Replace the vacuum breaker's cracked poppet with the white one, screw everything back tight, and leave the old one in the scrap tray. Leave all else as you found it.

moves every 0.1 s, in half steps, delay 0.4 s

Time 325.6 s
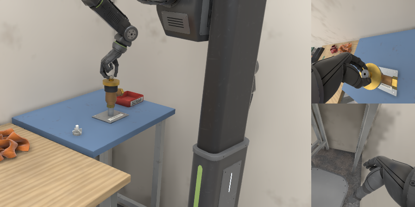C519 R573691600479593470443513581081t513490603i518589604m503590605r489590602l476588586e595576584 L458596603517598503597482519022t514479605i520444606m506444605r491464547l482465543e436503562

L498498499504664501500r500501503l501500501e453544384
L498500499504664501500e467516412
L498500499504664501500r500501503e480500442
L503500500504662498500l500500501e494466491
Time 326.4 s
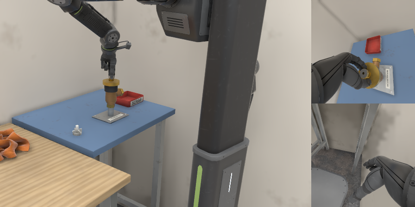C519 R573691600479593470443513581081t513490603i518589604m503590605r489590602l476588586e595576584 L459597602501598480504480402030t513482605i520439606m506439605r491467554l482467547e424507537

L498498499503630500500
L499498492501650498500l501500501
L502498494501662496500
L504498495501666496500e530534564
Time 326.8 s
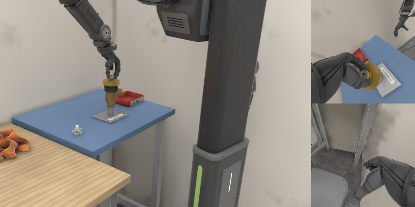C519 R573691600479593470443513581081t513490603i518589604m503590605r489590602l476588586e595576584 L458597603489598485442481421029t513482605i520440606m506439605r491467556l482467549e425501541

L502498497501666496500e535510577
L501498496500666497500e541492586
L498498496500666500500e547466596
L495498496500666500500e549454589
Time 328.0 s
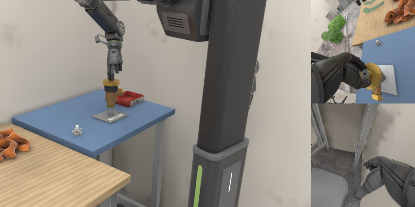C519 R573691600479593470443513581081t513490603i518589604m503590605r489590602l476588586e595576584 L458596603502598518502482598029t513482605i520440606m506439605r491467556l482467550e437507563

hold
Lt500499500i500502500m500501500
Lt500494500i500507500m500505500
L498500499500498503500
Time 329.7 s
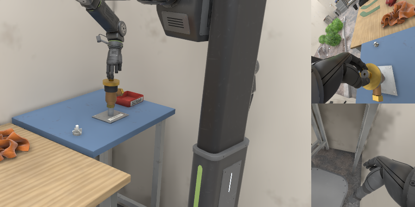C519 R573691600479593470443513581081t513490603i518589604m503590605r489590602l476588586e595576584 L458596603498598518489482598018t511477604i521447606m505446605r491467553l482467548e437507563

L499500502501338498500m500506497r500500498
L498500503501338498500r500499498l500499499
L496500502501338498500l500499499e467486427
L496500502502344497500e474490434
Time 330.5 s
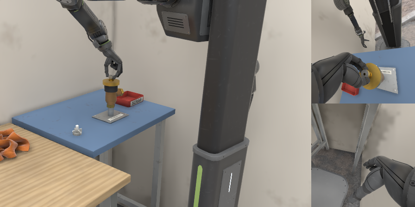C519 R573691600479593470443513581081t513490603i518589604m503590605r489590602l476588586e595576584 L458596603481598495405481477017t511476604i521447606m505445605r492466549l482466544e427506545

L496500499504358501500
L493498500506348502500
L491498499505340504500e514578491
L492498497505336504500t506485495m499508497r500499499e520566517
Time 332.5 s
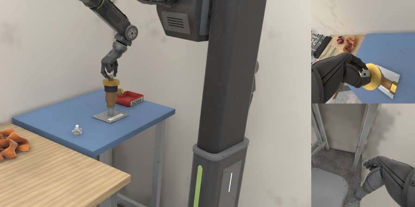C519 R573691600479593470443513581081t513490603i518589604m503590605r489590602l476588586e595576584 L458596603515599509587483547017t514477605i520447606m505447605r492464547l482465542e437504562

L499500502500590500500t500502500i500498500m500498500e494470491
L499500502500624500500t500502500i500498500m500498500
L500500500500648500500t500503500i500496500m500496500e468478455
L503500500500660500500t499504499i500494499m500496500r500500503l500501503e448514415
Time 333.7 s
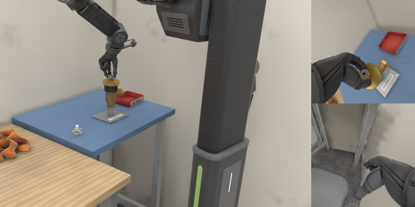C519 R573691600479593470443513581081t513490603i518589604m503590605r489590602l476588586e595576584 L458596603510598484555481418029t513482605i520440605m505440605r492466552l482467547e426506543

L495494506506604499500r500500501l501500502e505494514
L496496505506608499500e494560478
L498498499501626498500
L500498493500646497500
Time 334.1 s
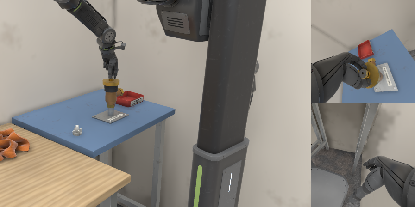C519 R573691600479593470443513581081t513490603i518589604m503590605r489590602l476588586e595576584 L459597602494598481473480406029t513482605i520440605m505439605r492466554l482467548e424503539

L500498493500660497500
L504498495499666494500e530540558
L502498497498666496500e537516576
L501498496500666497500e539496582
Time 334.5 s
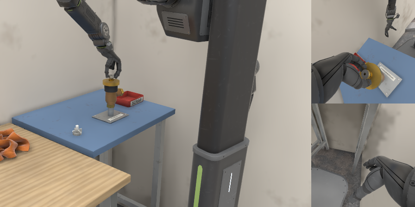C519 R573691600479593470443513581081t513490603i518589604m503590605r489590602l476588586e596576584 L458596603484598488425480436029t513482605i520440605m506440605r492466555l482467550e424506539

L498500496498666499500e546476590
L496500495499666502500e549458589
L494498495499666502500e549454582
L494498495498666503500e544456566
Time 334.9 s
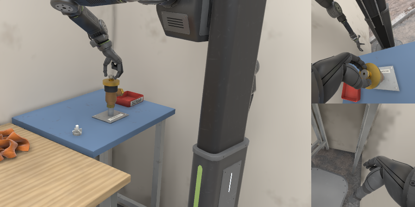C519 R573691600479593470443513581081t513490603i518589604m503590605r489590602l476588586e595576584 L458596603481598503403481514029t513482605i520440605m506440605r492466555l482467550e428514545

L492498497498666503500e537464551
L494498498498640503500e528472537
L496498499499594502500
L497500498
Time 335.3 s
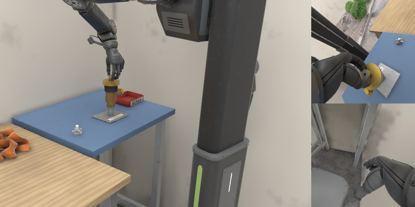C519 R573691600479593470443513581081t513490603i518589604m503590605r489590602l476588586e595576584 L458596603491598516449482584029t513482605i520440605m506440605r492466555l482467550e434509558

hold
hold
L498500499
hold
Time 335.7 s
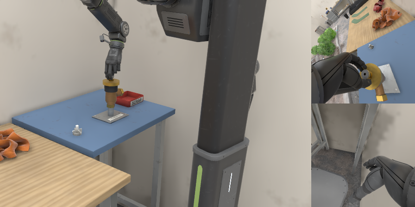C519 R573691600479593470443513581081t513490603i518589604m503590605r489590602l476588586e595576584 L458596603504598517522482596029t513482605i520440605m506440605r492466555l482467550e439505565

Lt500494500i500505500m500505500
hold
L500500497500498500500t500494500i499505500m500505500
L500500497500496500500t500499500i499505500m500505500
L500500497500494500500i500505500m500506500
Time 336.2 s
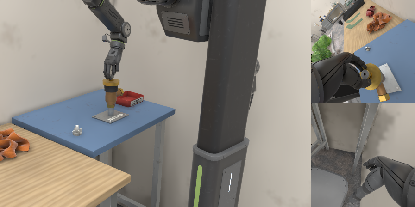C519 R573691600479593470443513581081t513490603i518589604m503590605r489590602l476588586e596576584 L458596603505598517530482594029t513482605i520440605m506440605r492466555l482467550e439504565

L500500497500488500500t500494498i500501499m500502499
L501500498500474500500t501487497i499503499m499503498r500500498l500500498
L501500498500450500500t502481494i499505498m499506496
L501500498500418500500i499506498r500500497e491514489
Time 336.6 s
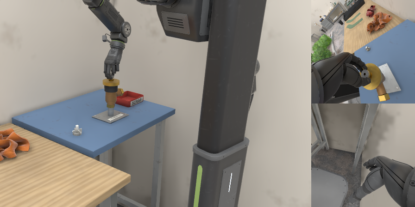C519 R573691600479593470443513581081t513490603i518589604m503590605r489590602l476588586e596576584 L458596603505598517529482594020t513478605i520445605m506445606r492466555l482467550e439504565

L502500497500386500500i499507498m500507497l500500498
L502500497501360498500t502484495r500500498e475516467
L502500497501346498500r500500498l501500498
L503498500501340498500r499500498l501500498e463506446
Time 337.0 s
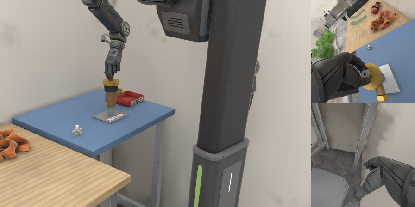C519 R573691600479593470443513581081t513490603i518589604m503590605r489590602l476588586e596576584 L458596603503598517518483597018t512476605i520445605m505446605r492466554l482467549e439505565

L503498500500340500500
L502498501501338498500r500500498l500500498
L502498501501338498500e460486429
L499498502501338498500e462484426
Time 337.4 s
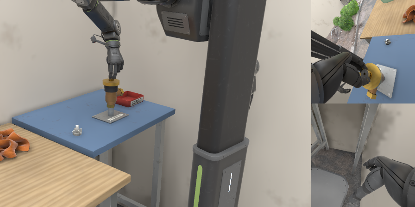C519 R573691600479593470443513581081t513490603i518589604m503590605r489590602l476588586e595576584 L458596603491598516454482587017t512476604i520446605m505446605r492466551l482467547e435508560

L499498502501338498500r500499498l500499499e467482429
L497498500503344500500e472486433
L498498503504356498500
L499498502504368498500e487482463
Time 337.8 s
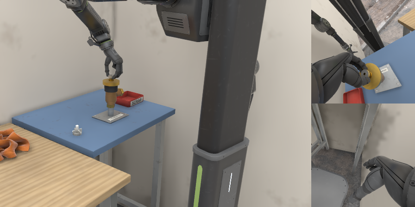C519 R573691600479593470443513581081t513490603i518589604m503590605r489590602l476588586e595576584 L458596603482598504404481522017t512476604i520446605m505446605r492466549l482467545e429508550

L500500500504374498500e486524451
L500500500504372498500t502486496i498509498r499499499l500499499
L497498500506364499500
L494498501506352502500
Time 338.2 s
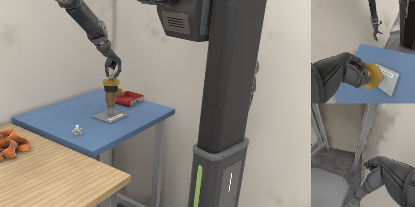C519 R573691600479593470443513581081t513490603i518589604m503590605r489590602l476588586e595576584 L458596603484598488420480444017t512475604i520445605m505445605r492465547l482466544e425505541

L493498500505344504500
L493498500505338504500e517570510
L494498498505336504500e522542545
L495498496503336502500e525500582
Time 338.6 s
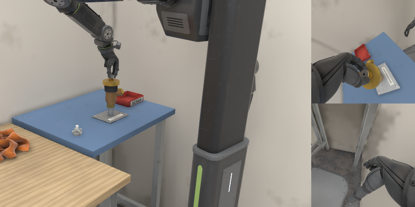C519 R573691600479593470443514581081t513490603i518589604m503590605r489590602l476588586e595576584 L458596603495598481473480406017t511475604i520446605m505445605r491464547l482465543e423510533

L496498495502338504500e530456615
L496498495500338503500e543416639
L496498495499338504500e553408639
L496498492498338506500e562414626
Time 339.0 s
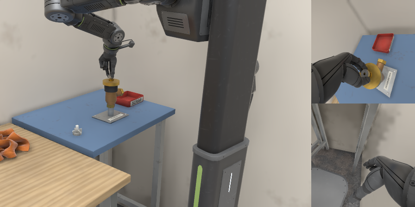C519 R573691600479593470443513581081t513490603i518589604m503590605r489590602l476588586e595576584 L458596603510598484552481417018t513475604i520445606m505445605r491464547l482465543e425521532

L497498493498358506500e557436598
L497498493499404504500
L498498496499448502500
hold
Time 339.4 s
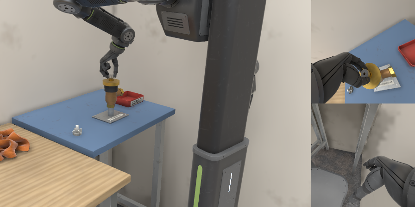C519 R573691600479593470443513581081t513490603i518589604m503590605r489590602l476588586e595576584 L458596603519598498597480485017t512475604i520445606m505445605r491464547l482465543e430512550

hold
hold
hold
L500498497500502500500t501491498i499504499m500503499
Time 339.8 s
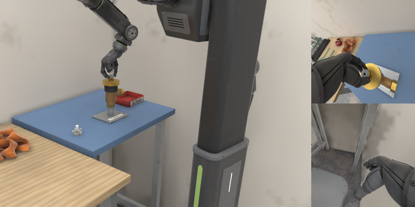C519 R573691600479593470443513581081t513490603i518589604m503590605r489590602l476588586e595576584 L458596603515598508588483544017t513476605i520446606m505446605r491464547l482465543e436505562

L500498497500508500500t500499500i500501500m500501500
L498498499500528500500t500501500i500499500m500499500
L498500499500552500500t500501500i500498500m500498500e498480499
L497500500500590500500t500502500i500498500m500498500
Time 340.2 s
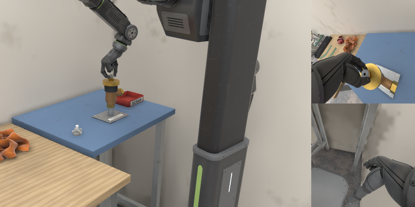C519 R573691600479593470443513581081t513490603i518589604m503590605r489590602l476588586e595576584 L458596603515598508587483547017t513476605i520446605m505446605r491464547l482465543e437504562

L499500502500624500500t500502500i500497500m500497500
L499500502500648500500t500504500i500496500m500496500r500501502l500501501e467482454
L503500500500660500500m500497500r500501505l500502504e446516417
L503500500500664500500t500502499l500501503e435546384
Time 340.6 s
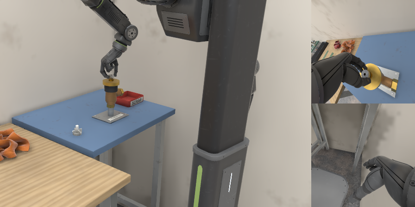C519 R573691600479593470443513581081t513490603i518589604m503590605r489590602l476588586e595576584 L458596603516599506593483532022t513478605i520444606m505444605r491464547l482465543e436503562

L501498498502664501500l501502503e440552378
L500498497502664501500r500500502l501502503e453540387
L500498497502664501500l501501503e467520409
L500500500503662500500r500500502e480508439
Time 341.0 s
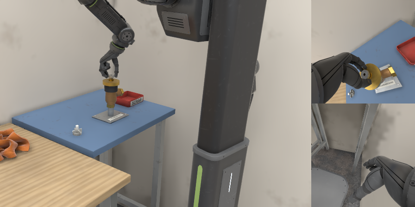C519 R573691600479593470443513581081t513490603i518589604m503590605r489590602l476588586e595576584 L458596603516598492589482459029t513482605i520440606m505440605r491466550l481466545e433500556

L502500501502660497500t500499500e493472485
L502498501504644495500r500500502l500500501
L498496503505626496500e511454533
L495494506507612497500e503504507
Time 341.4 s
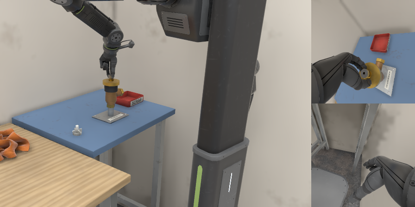C519 R573691600479593470443513581081t513490603i518589604m503590605r489590602l476588586e595576584 L458596603504598481525480405030t513482604i520440606m505440605r491466553l482468549e425507540

L495496504506618499500r500501501e498552489
L500498497503636500500
L500498493502652497500
L504498495501662496500e523552544
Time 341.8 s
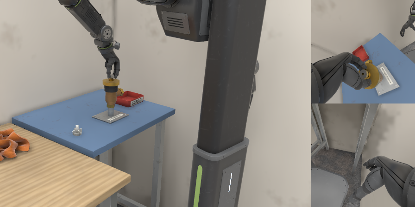C519 R573691600479593470443513581081t513490603i518589604m503590605r489590602l476588586e595576584 L459596602491598482452480414029t513481604i520440606m505440605r491466555l482468550e425501540

L504498495499666494500
L502498497498666496500e537510579
L501500496500666497500e543490590
L498498496498666499500e548468594
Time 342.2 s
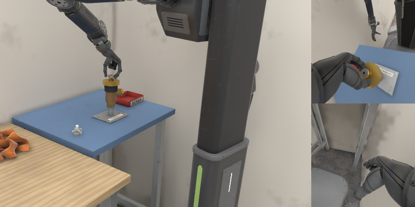C519 R573691600479593470443513581081t513490603i518589604m503590605r489590602l476588586e595576584 L458596603481598493408480466029t513481604i520440606m505440605r491467555l482468550e425509539

L496498495500666500500e551454591
L494498495499666502500
L492498497499666502500e543460563
L492500497498666503500e537464549
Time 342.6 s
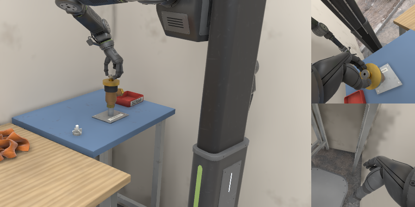C519 R573691600479593470443514581081t513490603i518589604m503590605r489590602l476588586e595576584 L458596603485598509415482549029t513481604i520440606m505440605r491467555l482468550e430513550

L492500497498632503500e527470534
L495500496499584502500
hold
hold
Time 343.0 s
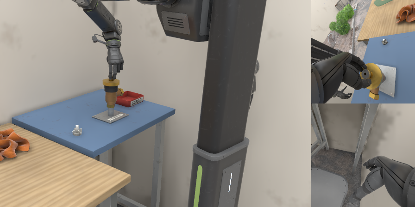C519 R573691600479593470443513581081t513490603i518589604m503590605r489590602l476588586e595576584 L458596603498598518483482597029t513481604i520440606m505440605r491467555l482468550e436507561

L498500499
hold
Li500503499m500501500
Lt500496500i500506499m500505500
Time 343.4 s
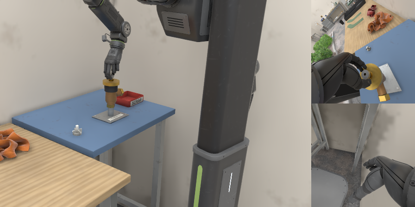C519 R573691600479593470443513581081t513490603i518589604m503590605r489590602l476588586e595576584 L458596603505599516529483594029t513481604i520440606m505440605r491467555l482468550e439504565

L500500497502498501500i500506500
Lm500505500
L500500497500496500500t500497500i500504500m500505500
L500500500500492500500t499501500i500499500m500505500
L500500500500486500500t500496499i500503499m500502499
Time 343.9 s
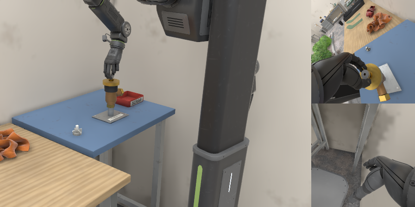C519 R573691600479593470443513581081t513490603i518589604m503590605r489590602l476588586e595576584 L458596603505599516530483594024t513479604i520444605m505443605r491467555l482468550e439503566

L500500500500468500500t500490498i499505499m500503498r500500498l501499499
L501500498500446500500t501487497i499507498m500505497l501500498
L501500498500412500500t501491498i499505499r500500497l501500498e487514483
L501500498503380500500i499506498l501500498
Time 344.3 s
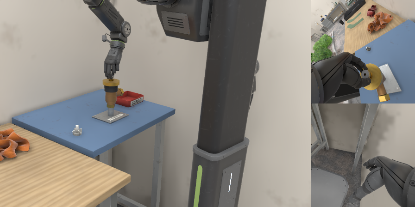C519 R573691600479593470443513581081t513490603i518589604m503590605r489590602l476588586e595576584 L458596603504599517528483595021t513479604i520446606m505446606r491467555l482468550e439504565

L503500500503356500500r500500498l501500498e471516462
L503500500501344498500t502491497m499505498r500500498l500500498
L502498501501340498500t502489497i499506498m499506498r500500498l500500498e463506446
L502498501500340497500t503487497i499507498r500500498l500500498
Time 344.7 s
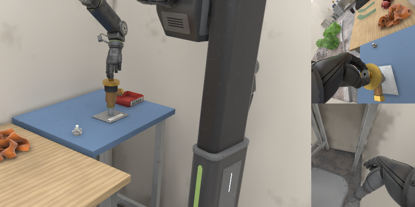C519 R573691600479593470443513581081t513490603i518589604m503590605r489590602l476588586e595576584 L458596603499599517497483598018t512477604i520446605m506446605r491467553l483468548e438505564

L500498503501338498500r500500498e459490434
L500500503501338498500r500499498l500499499
L499500502501338498500t502487496l500499499e464484427
L497500500501338498500e466494424
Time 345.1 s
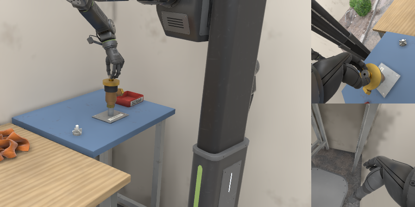C519 R573691600479593470443513581081t513490603i518589604m503590605r489590602l476588586e595576584 L458596603486598512426482565018t512477604i520447605m505446605r492467551l482467545e434508558

L496498502502346497500e471500427
L496498502504360498500r500499499l500499499e479494443
L497498500504370498500e486490461
L498500499504376498500t503489496i498509497m500507497
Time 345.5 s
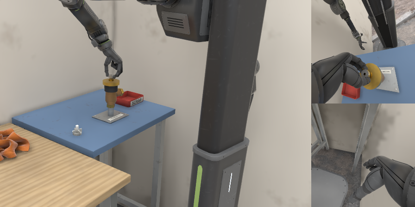C519 R573691600479593470443513581081t513490603i518589604m503590605r489590602l476588586e595576584 L458596603481598497403481486017t513476604i521447605m505446605r492466549l482467544e428506547

L498500499504378498500
L497500500503372500500
L496498499504360501500t503488497r500499499l500499500
L494498498503348502500e509580484
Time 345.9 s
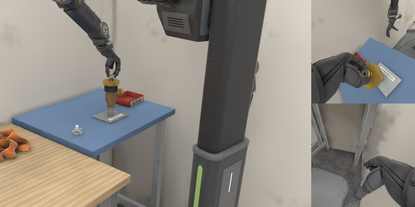C519 R573691600479593470443513581081t513490603i518589604m503590605r489590602l476588586e595576584 L458596603488598485440481423017t513475604i521446605m505446605r492465548l482466543e424505538

L494498498505340504500
L495498496505338504500e522550541
L498498496502336504500e526508580
L498498496502338504500e531460614
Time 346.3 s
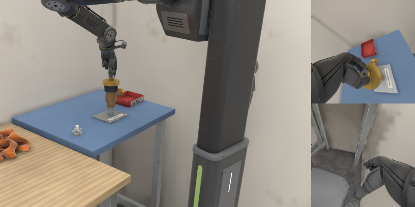C519 R573691600479593470443514581081t513490603i518589604m503590605r489590602l476588586e595576584 L458596603501598481502481402017t513476604i520447605m505446605r492465547l482465543e423512532

L498498496499338504500e542422636
L497498493499338504500e554408637
L497498493498338506500e564406627
L499496494498358506500e563422604
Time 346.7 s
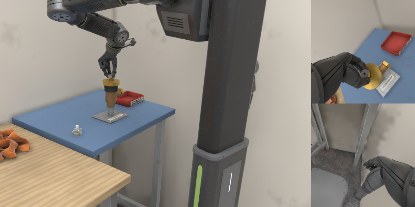C519 R573691600479593470443513581081t513490603i518589604m503590605r489590602l476588586e595576584 L458596603515598489576481438017t513476604i521447605m505446605r492464547l482465543e426520535

L499496494498404506500
hold
L498498496499480502500
hold
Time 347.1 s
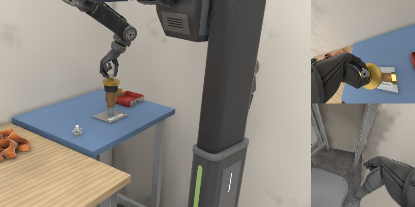C519 R573691600479593470443513581081t513490603i518589604m503590605r489590602l476588586e595576584 L458596603519598504597481517017t513476604i521447605m505446604r492464547l482465543e432508555

hold
Lm500505498
Lt501493498i499504499m500503499
L500498500498502503500t500499500i500501500m500501500
